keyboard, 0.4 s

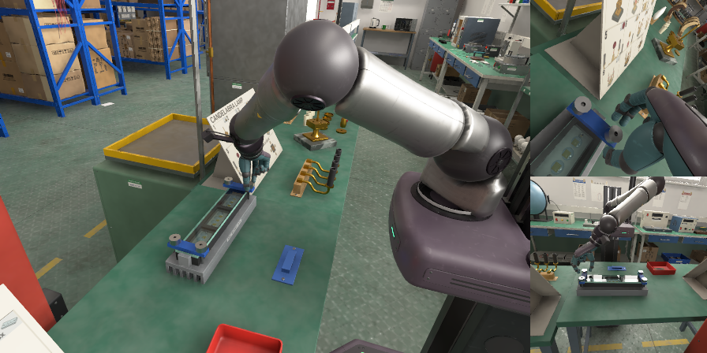R -27 464 782, 1 100 -2, 16 2 99, 38, tips 15 20 124, 24 73 125, 6 73 125, -10 40 66, -21 39 60. Base. Camera 1376, 2 49 87, 100 -4 0

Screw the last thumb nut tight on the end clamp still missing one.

> a1 r1 q7 x1
